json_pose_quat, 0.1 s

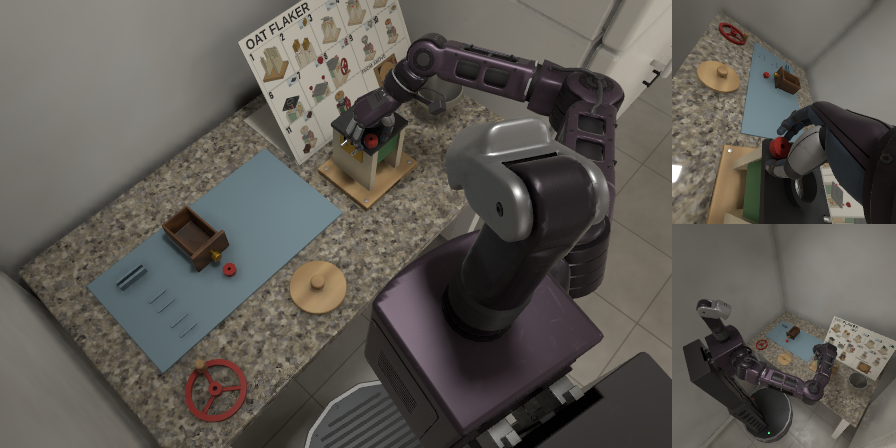R 489 -191 176, 0 0 -100, 24 97 0, 36, tips 13 15 104, 20 63 105, 5 64 105, -8 34 55, -18 33 50. Base. Camera -40 212 1001, 42 -26 -87, -52 -85 0
{"arm": {"position": [0.489, -0.191, 0.176], "rotation": [0.000, -0.121, -0.993, 0.001], "gripper": 0.036, "thumb": [0.013, 0.015, 0.104], "index": [0.020, 0.063, 0.105], "middle": [0.005, 0.064, 0.105], "ring": [-0.008, 0.034, 0.055], "little": [-0.018, 0.033, 0.050]}, "base": [0.000, 0.000, 0.000]}

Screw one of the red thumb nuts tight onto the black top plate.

{"arm": {"position": [0.488, -0.190, 0.176], "rotation": [0.000, 0.049, -0.999, 0.001], "gripper": 0.037, "index": [0.020, 0.064, 0.105], "middle": [0.005, 0.064, 0.106]}}
